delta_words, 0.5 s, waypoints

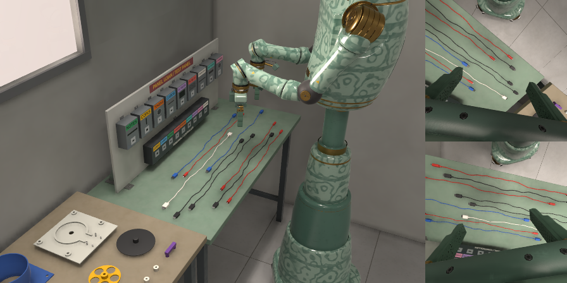R 207 927 2017, 0 100 0, -3 0 -100, 110. L 115 913 1732, 0 100 0, -3 0 -100, 110. Base. Camera 1290, 0 51 86, 100 0 0

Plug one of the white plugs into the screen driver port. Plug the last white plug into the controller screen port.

R left 5 up 2 away 4 tipaway 2 cw 5 tipleft 2 close 78 L left 1 near 14 tipnear 1 ccw 4 tipleft 1 close 80
